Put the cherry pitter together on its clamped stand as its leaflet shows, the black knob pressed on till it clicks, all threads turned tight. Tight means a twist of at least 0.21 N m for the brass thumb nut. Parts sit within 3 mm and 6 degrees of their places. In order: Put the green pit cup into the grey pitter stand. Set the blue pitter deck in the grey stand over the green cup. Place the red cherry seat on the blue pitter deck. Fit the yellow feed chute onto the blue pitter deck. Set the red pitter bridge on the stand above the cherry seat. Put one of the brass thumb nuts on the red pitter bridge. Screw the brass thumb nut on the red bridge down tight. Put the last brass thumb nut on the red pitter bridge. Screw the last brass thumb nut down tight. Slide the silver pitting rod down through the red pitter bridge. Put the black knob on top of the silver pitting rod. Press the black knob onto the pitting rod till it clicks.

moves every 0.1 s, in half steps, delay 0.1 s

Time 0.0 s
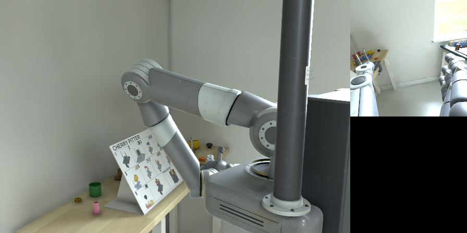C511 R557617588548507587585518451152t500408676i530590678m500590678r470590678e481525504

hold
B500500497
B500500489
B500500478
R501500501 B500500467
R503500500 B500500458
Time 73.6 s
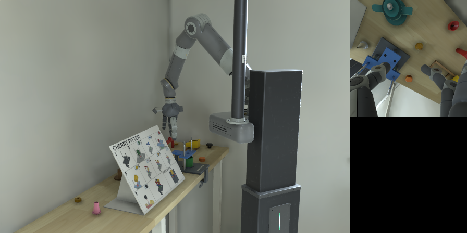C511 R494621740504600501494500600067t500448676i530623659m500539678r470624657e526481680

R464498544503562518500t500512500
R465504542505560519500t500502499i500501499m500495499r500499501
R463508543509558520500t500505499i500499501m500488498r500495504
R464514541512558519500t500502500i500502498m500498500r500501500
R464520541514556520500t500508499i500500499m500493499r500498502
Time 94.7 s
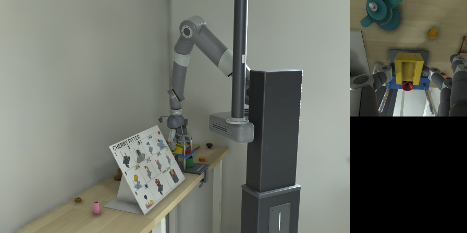C511 R502635723500600499539501592051t500462675i530600675m500535677r470604673e522482675

Rt500497500m500502500
R500500500t500497500m500503500
Rt500493500i500507496m500507500r500506496
Ri500514491m500507500r500508495
Ri500519487r500515489
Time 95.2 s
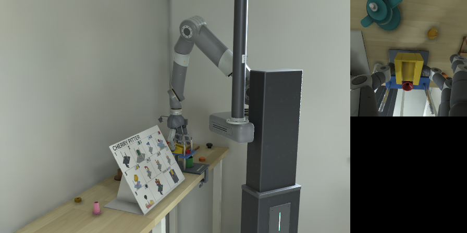C511 R502635723500600499540501592062t500456676i530603673m500541678r470604673e522482675

R500498500i500517488m500503500r500511492
R500484500t500490500i500512491m500510500r500514489
R500468500t500482500i500507494m500518500r500513490
R502454501t500475500m500525500
R501446503501502503500t500473500m500527500r500505495
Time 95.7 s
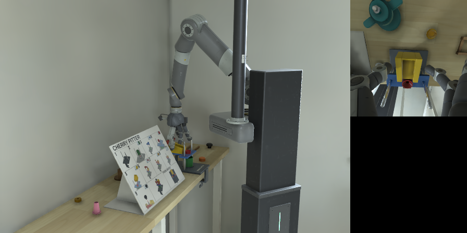C511 R502630723500600499539501592090t500443676i530623659m500556678r470620661e525479672

R500448516504502512500t500471500i500504497m500527500r500503497
R500456535510504522500t500481500e557462510
R499474544511506528500t500489500i500503497e551472524
R498490546513504529500t500495499e541482536
R496498546512504526500e538488546
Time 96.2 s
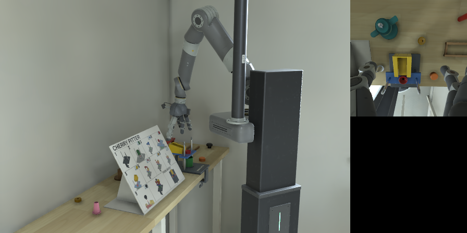C511 R501619731482598507542501591152t500412676i530625657m500587678r470624657e538470675

R496498558512508523500e534496553
R495498571512508523500t500499500e532504559
R490500583511508521500e527510565
R486502601510508515500e507522562
R484508614507506511500e494534564
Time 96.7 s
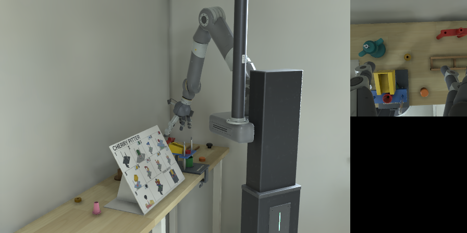C511 R499619748465592518548501588152t500410676i530625657m500587678r470624657e545471688

R481514617505502508500e485546568
R482518620501496503500e474556564
R484522621498492496500e461568558
R482522615496490491500e451576550
R484518605495488485500e447582543
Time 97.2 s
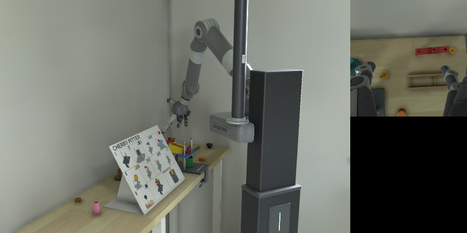C511 R494623783462591518546501589152t500410676i530625657m500587678r470624657e535490708

R487516592493486480500
R488528574493488480500
R491546558494492483500
R495550536497494489500
R496540514
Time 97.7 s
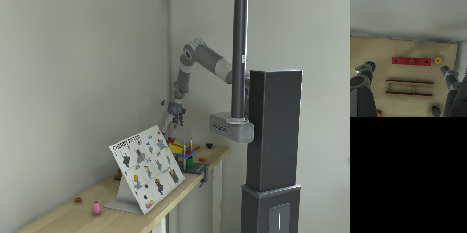C511 R491633805477597508536501593152t500410676i530625657m500587678r470624657e526513719

R499522502
hold
hold
R500502500
R500514500
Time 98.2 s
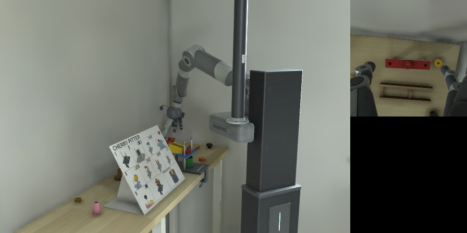C511 R491637806477597508535500594152t500410676i530625657m500587678r470624657e525515720

R498528499
R498536499
R498538499
R498532499
R501526498
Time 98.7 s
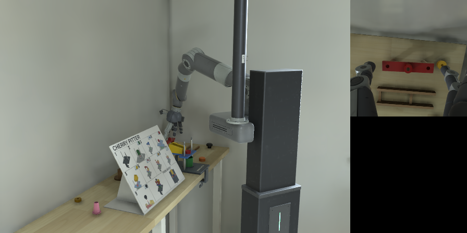C511 R490645805477597508535500594152t500410676i530625657m500587678r470624657e525521722

R501514498
hold
hold
hold
Rt500504500m500496500
Rt500512500m500488500
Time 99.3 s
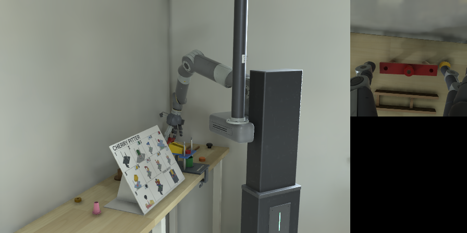C511 R490648805477597508535500594152t500411676i530625657m500586678r470624657e525522722

Rt500512500m500488500
Rt500510500m500489500
Rt500507500m500496500
Rt500500501m500496501
Rt500505503i500495505m500483503r500495504
